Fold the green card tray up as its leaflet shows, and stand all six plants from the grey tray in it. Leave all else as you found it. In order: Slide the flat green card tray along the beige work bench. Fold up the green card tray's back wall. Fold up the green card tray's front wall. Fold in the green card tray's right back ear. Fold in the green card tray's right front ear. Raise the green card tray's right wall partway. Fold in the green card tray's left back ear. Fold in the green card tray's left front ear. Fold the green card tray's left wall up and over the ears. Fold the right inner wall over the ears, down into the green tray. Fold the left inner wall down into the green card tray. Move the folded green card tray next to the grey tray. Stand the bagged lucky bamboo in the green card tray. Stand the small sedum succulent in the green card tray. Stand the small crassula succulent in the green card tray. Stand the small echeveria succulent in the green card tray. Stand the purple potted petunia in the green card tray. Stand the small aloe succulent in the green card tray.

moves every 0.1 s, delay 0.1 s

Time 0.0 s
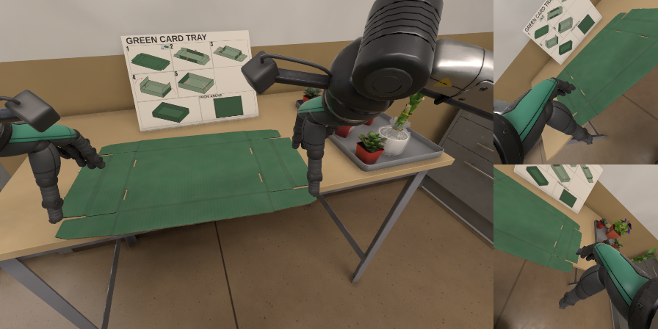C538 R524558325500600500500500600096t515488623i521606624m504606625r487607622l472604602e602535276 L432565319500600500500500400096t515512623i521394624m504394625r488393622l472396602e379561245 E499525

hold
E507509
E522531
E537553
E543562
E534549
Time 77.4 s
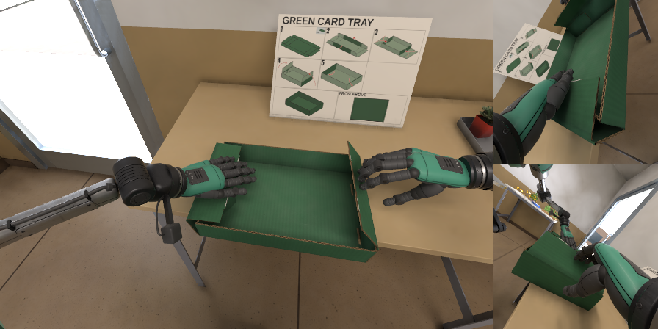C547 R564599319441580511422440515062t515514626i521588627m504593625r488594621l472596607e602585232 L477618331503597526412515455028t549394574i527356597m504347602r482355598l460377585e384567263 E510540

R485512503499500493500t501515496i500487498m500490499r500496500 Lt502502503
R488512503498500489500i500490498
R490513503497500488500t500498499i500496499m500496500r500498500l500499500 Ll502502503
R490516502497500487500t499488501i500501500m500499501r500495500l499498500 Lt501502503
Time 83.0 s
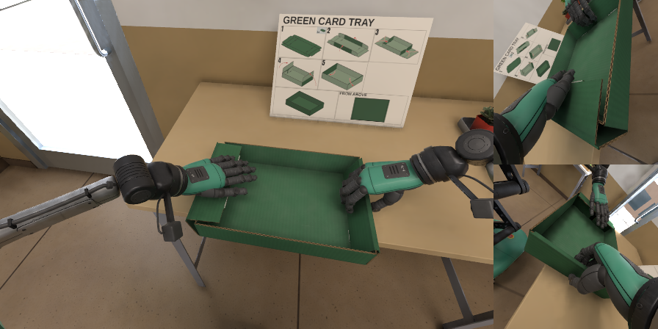C547 R561613319492600501402492518018t516537622i522570625m504570625r488570621l472573609e606578237 L478617331503597525412515455029t551396576i527356597m504347602r482356598l460378586e385568263 E510540

Rt502521491i499484496m500493499l500499500 Lt502501500l501502503
Rt502522490i499483496l500498500 Lt502501500l501501502
R502501501500500497500 Lt504501500l501502503
R502502501499501493500 Ll501501502
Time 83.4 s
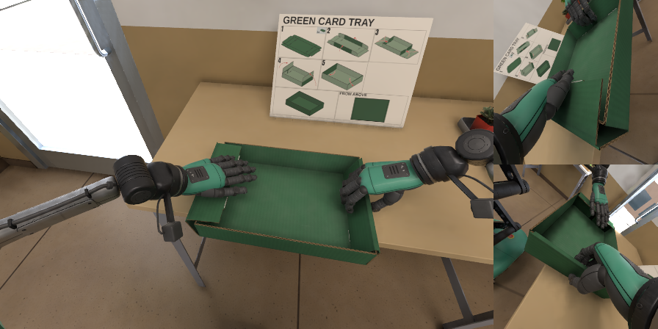C547 R561613319492600501402492518018t516537622i521570625m504570625r488570621l472572609e606578237 L478617331503597526412515455028t550395575i527356597m504347602r482356598l460378586e385568263 E510540

R503503500498501490500m501492498l500498500 Lr500499500l501501501
R503503500498501488500 Lt502501500l501502503
R502504500497501483500 Ll501501501
R500505501495500474500t503523489m500492498r500498500l500498500 Lr500501501
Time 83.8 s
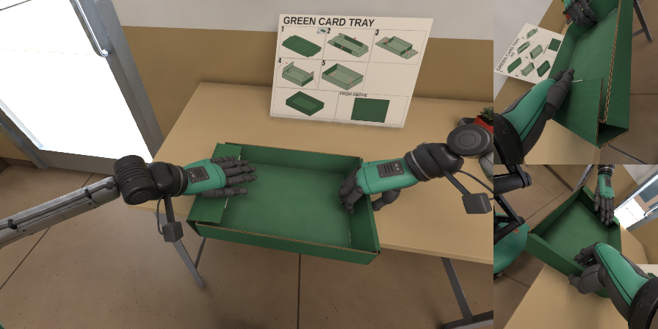C547 R561613319504600499402504519018t516537622i521570625m504570625r488569621l472570609e607577240 L478617331504596526412515455029t552395574i527356597m504347602r482354596l461378587e385568263 E510540

R500505501495500475500 Lt501501500r500502502l500501500
R503506501497501485500t503526488i499485497r500500501l500498500 Ll500502501
R506506500 Lt501501501r500501500l500501500
Rt503527488i499486497m500493499r500499500l500498500 Lt503501501r499500500
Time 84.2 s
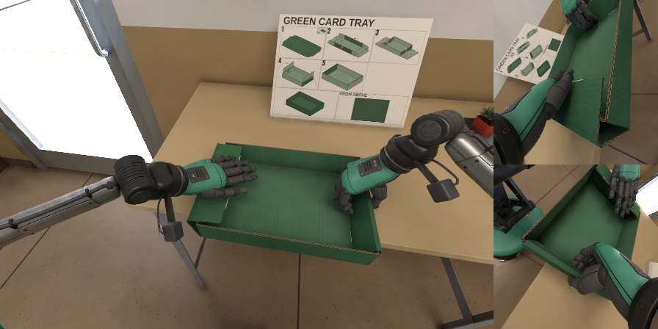C547 R560612319529596495406529518021t516533624i521568625m504570624r488568621l472568609e605575248 L478617331504597526412515455028t550395573i527356597m504347602r483355597l461378586e385568264 E510540

Rt503528487 Lt502501501r499500500l500502502
R503507500t502515495i500493499m500496500r500499500l500499500 Ll500501502
R499507501t501500500i500500501m500499500r500501500l500501500 Lt500501501
R499507501499500493500t500499500i500501500m500501500l500502500
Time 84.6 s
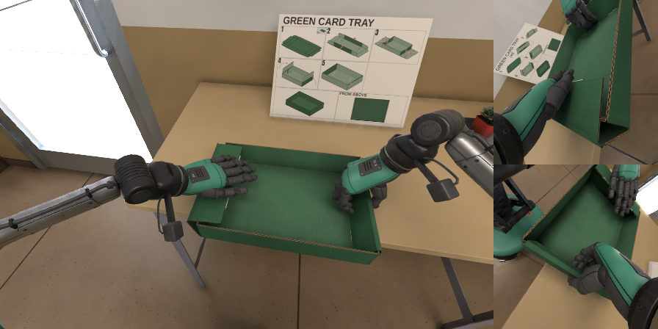C547 R560612319529596495406529518021t516533624i521568625m504570624r488568621l473566609e604575248 L478617331503597525412515455028t550395574i527356597m504347602r482355597l461378586e385568264 E510540

R502507500498500489500i500502500m500502500r500502500 Lt501501502l499500500
R503505500498500490500t500512497i500495499m500498500r500497500l500500499
R504505500498500494500t501524493i500488498m500493499l500499500 Lt502501501r500501501
Rt503533487i499482496m500490498r500496499 Lt501501501
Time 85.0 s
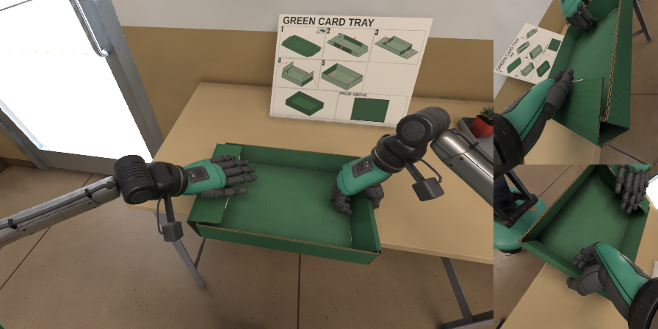C547 R560613319538592493409538518028t516529624i521571625m504573624r488569621l473568609e603575250 L478617331504597526412515455028t550395574i527356597m504347602r482355597l460377586e385568263 E510540

Rm500489498r500495499
R504506500500501501500t502529488i499482495m500489497
R504505500501501509500t502526489i500483495r500496499
R505505499502500515500r500496499 Lt501500501
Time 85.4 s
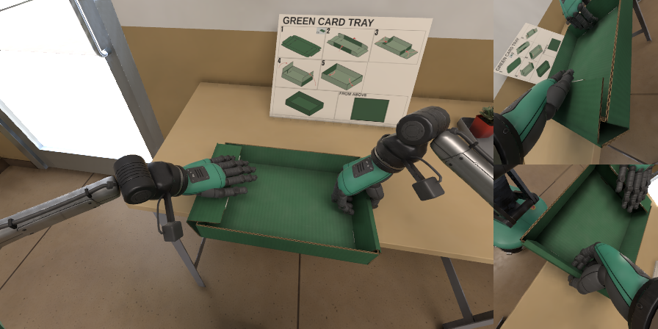C547 R561613319537593493409537518018t516535623i520567625m504569625r487566621l473567609e603575250 L478617331503597525412515455028t550395574i527356597m504347602r483355597l460377585e385568264 E510540

R505504499503500518500
R505504499503500518500 Lr499500501
R505504500503500518500t503521492m500495499r501496499 Lt499501500l501500500
R505503500503500519500 Lt498500500
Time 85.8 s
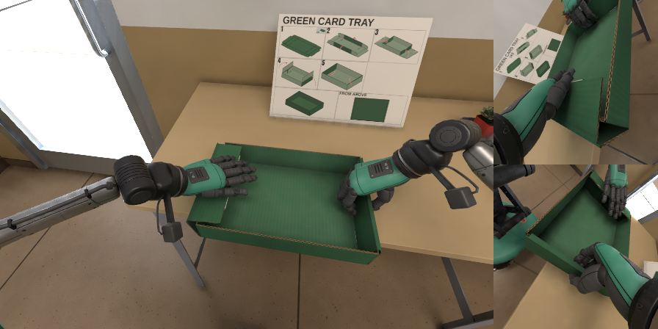C547 R562614319514599498403514519012t516539621i521566624m504567624r487566621l473567609e606576242 L478617331504597526412515455029t553395575i527356597m504347602r482355597l459377585e385568263 E510540

R505503499503500519500 Lt500501500r500503503
R505503499503501519500t502517493i499485495m500494498r500494498 Lt501500500r500504504
R505502500504501520500
R504501500504500519500t502514494i499485495r500493498l500498500 Lt500500501r499501500
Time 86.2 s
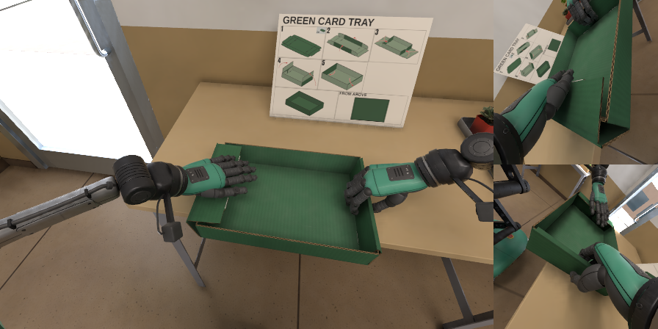C547 R563614318487599502403487519007t516544620i521566625m504566624r488566621l473567609e607578235 L478617331504597526412515455028t550395574i527356597m504347602r483355598l460377585e384567263 E510540

R503500500504500518500t502513495i499485495m501494498
R503500501503501514500l500497499
R503499501502502509500r501494498 Lt501501501r499500500
R500499502500502498500 Lr499499500
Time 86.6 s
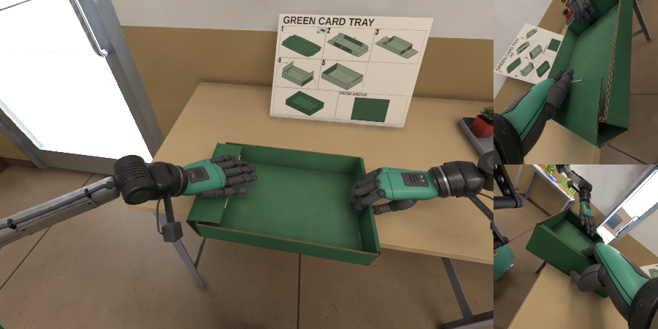C547 R563615318466594506408465517004t516544620i520563624m504564624r487564621l472569610e605582232 L478617331504597526412515455028t550394574i527356597m504347602r482356598l460377585e385568263 E510540

R497498502497502483500
R494497502495501473500 Lt504502501r500501502
R492498502495501468500 Lr500502502
R491499502495501467500t502515494i500486495m500495498 Lt504502500
